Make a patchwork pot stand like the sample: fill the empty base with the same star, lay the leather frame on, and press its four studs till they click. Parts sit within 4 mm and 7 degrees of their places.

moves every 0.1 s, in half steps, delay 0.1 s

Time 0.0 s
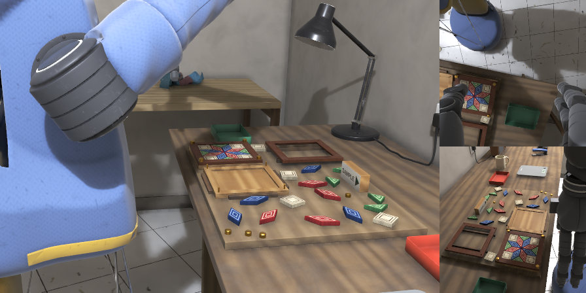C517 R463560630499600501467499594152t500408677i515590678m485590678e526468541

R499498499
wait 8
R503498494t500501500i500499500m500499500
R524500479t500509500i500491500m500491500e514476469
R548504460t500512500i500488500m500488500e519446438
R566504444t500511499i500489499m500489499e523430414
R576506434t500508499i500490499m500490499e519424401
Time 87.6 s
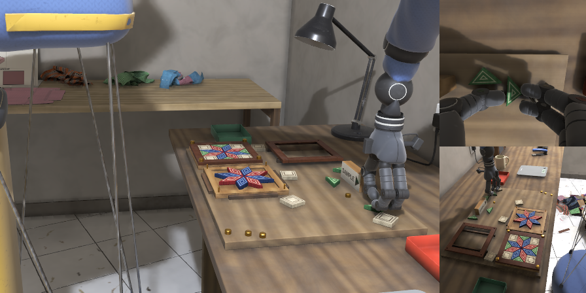C517 R594616515500600500513500401022t500477658i515521659m485522660e586460432

Rt500501500i500499500m500499500
Rt500503499i500498499m500498499
Rt500504498i500497499m500496499
Rt500502500i500498500m500498500
Rt500503501i500497501m500496501
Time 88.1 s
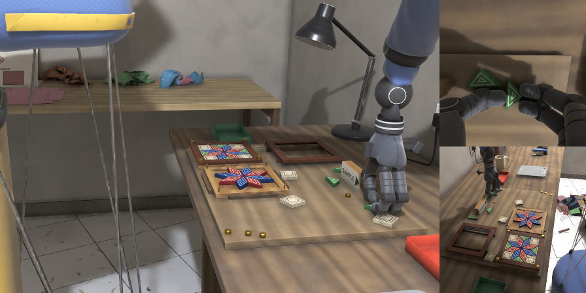C517 R594617515500600500513500401017t500479657i515520659m485520659e586461432

Ri500497501
Rt500503501i500496501m500496501
Rt500499500i500501500m500500501
Rt500500499i500499499m500499499
Rt500502498i500498498m500498498
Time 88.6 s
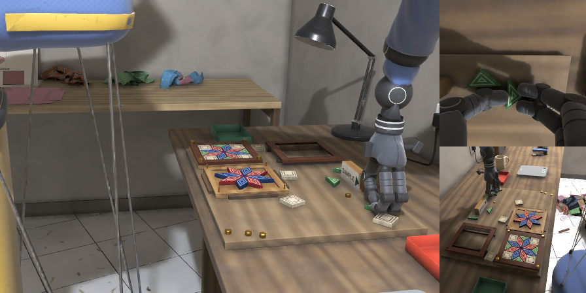C517 R594617515500600500513500401013t500481658i515517660m485516661e586461432

Rt500505498i500496499m500496498
R496494501500502500500
R489478506500506500500
R477460514499514499500i500496498
R448460536499538499500
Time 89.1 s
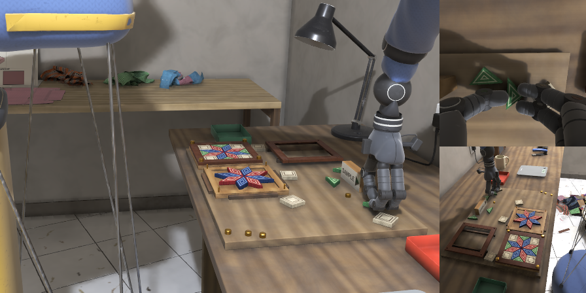C517 R592615515500600500509500400012t500482658i515517660m485516660e586460432

R416468557500560500500
R400478567500570500500e499532538
R397486570499572499500
R400490570497572500500
R399494569499574501500
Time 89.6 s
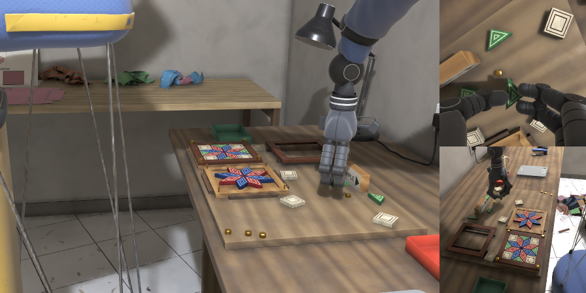C517 R569608531501600500453500412012t500482658i515517660m485516660e586465439

R399496569500574500500
R397498567500572500500e486550571
R403500564500568500500
R416504560500562500500
R434506544500548500500
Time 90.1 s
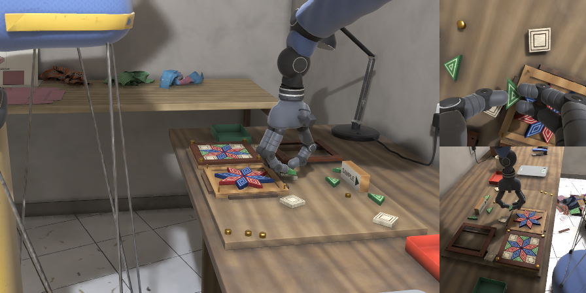C517 R543608550500600500408500461012t500482658i515517660m485516660e583478457

R458506529500528500500
R477506514500514500500
R489502506500508500500
R493500504
R493500504500502500500
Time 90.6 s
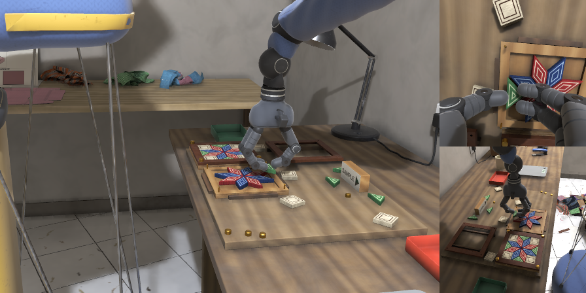C517 R535610555500600500402500481012t500482658i515517660m485516660e580485465

hold
hold
hold
R500508500499502496500
R501516501497502492500
R499516501
